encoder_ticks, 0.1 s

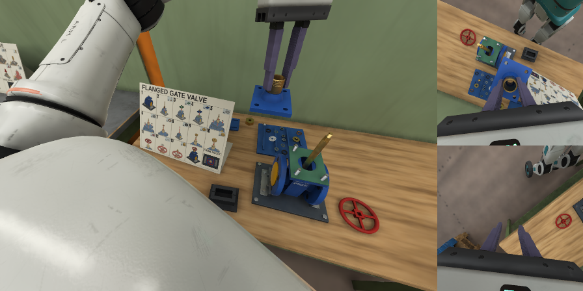R joints -8 125 0 72 125 -92 9, 382 -587 1128, 0 0 -100, 40 92 0, 45. L joints 118 30 -92 71 117 -107 103, 495 171 1162, -8 -10 -99, -84 55 1, 36. Torso joints 366. Base. Head 40 49. Camera 131 51 1332, 50 43 -75, 64 -76 0
1955,3467,2051,2867,3474,999,2151,45,3387,2390,997,2861,3380,828,3220,36,366,0,0,2048,2505,2602

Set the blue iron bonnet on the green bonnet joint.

1959,3465,2049,2869,3473,999,2151,45,3391,2268,996,2700,3370,813,3189,0,366,0,0,2048,2504,2602
